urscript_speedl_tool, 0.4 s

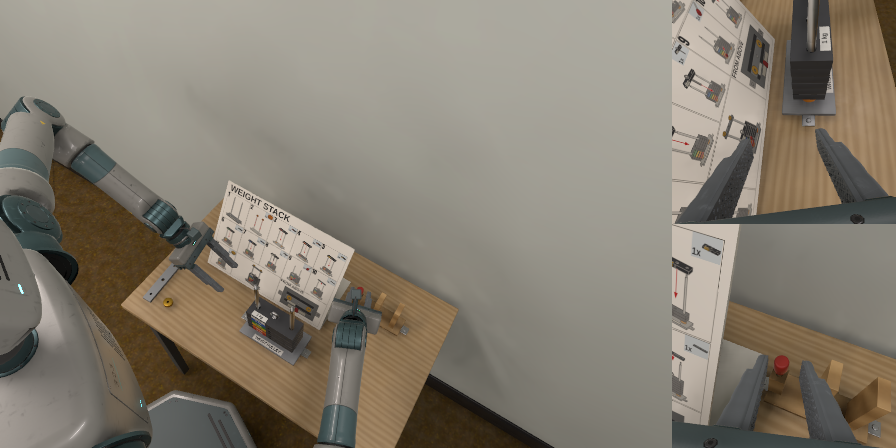R 176 1177 560, 20 64 74, 96 0 -27, 37. L -208 1183 604, 58 79 -22, -35 0 -94, 72. Base. Camera 2047, 8 83 56, 100 -9 0

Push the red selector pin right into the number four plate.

speedl(in_tool([-0.007, -0.001, 0.054, 0.00, 0.00, 0.00]), a=5) # right
rq_move(182) # right
speedl(in_tool([0.000, 0.000, 0.000, 0.00, 0.00, 0.00]), a=5) # left
rq_move(112) # left
set_base([0.000, 0.000, 0.000])
